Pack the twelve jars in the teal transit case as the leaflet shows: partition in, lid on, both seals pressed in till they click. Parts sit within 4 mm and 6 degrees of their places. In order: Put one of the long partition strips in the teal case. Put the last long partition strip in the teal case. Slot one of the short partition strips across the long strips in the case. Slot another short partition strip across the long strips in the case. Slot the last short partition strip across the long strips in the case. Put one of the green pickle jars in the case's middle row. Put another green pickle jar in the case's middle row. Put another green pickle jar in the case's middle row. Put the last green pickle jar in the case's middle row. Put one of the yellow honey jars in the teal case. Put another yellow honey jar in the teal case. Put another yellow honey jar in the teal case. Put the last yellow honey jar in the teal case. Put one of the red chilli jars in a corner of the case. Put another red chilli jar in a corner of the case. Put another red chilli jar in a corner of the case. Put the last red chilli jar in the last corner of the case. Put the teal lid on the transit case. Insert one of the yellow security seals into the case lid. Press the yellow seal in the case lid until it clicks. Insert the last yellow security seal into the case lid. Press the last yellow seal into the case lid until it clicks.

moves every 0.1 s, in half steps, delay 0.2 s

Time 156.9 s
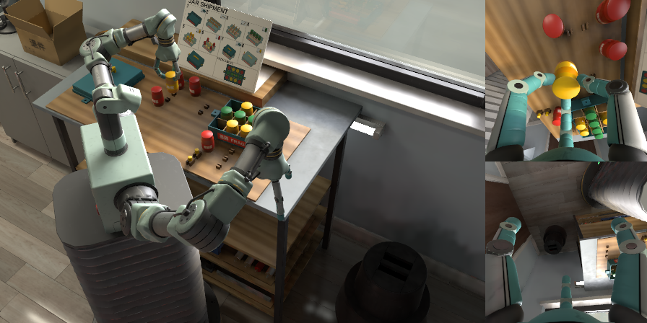C546 R511765481500600500469500595142t500418647i571541647m429541647e471730427 L428815678499600501534500594037t500527646i524487646m478487645e367785670

Re504498500 L641490451502502500500e651500509
Re504500500 L637492454i476515486e638486500
Re504504502 L636496456e632480490
Re504506504 L636496456e629476482
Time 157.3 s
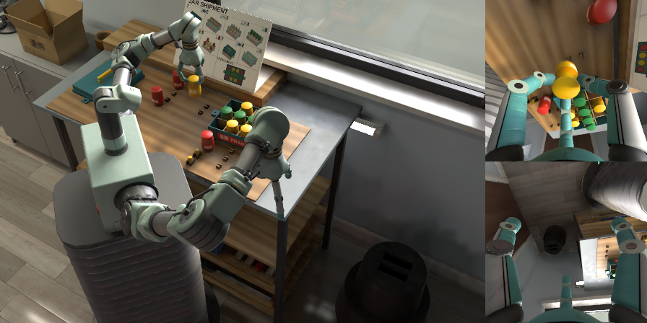C546 R511765481500600500469500595142t500418647i571541647m429541647e471729427 L452815671500600500534500594037t500527646i524487646m478487645e392788673

L636496456e625474474
L636494456500502498500e628468464
L634496456e626464456
L634500456e619462449
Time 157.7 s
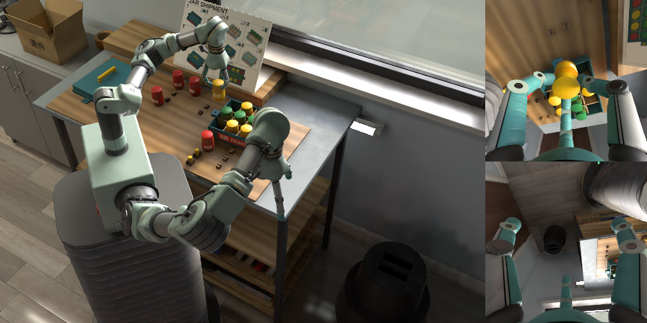C546 R511765481500600500469500595142t500418647i571541647m429541647e472730427 L476815664499600500535500594037t500527646i524487646m478487645e414783669

L630500458e617460441
L622502461e608464437
L594510468
L563512478
